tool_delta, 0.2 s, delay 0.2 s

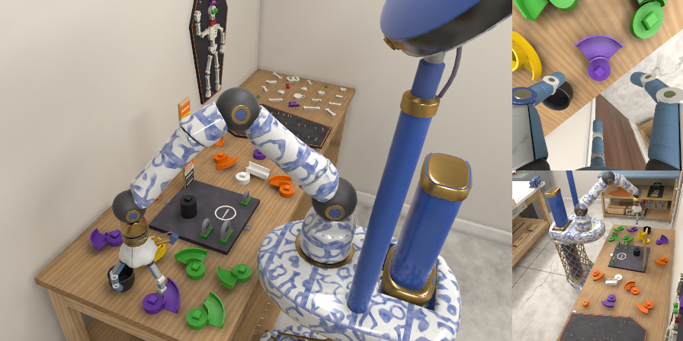R -253 884 702, 1 100 0, -10 0 -100, 106, tips 0 -61 147, 53 31 147, -53 31 147. Base. Camera 999, 3 59 80, 100 -5 0

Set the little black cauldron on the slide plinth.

R490493502500500500501t500500500i500500500m500500500 B500500500
